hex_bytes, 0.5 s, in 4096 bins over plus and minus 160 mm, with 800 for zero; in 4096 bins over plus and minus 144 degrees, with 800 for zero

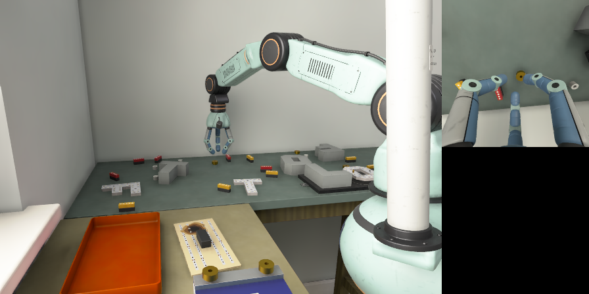R -10 318 1177, 0 100 0, -89 0 45, 33, tips 0 -25 147, 21 12 147, -21 12 147. Base. Camera 381, 0 25 97, 100 0 0

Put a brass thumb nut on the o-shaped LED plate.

81188C90F8058017E8C48800800800800800800800800800800800800
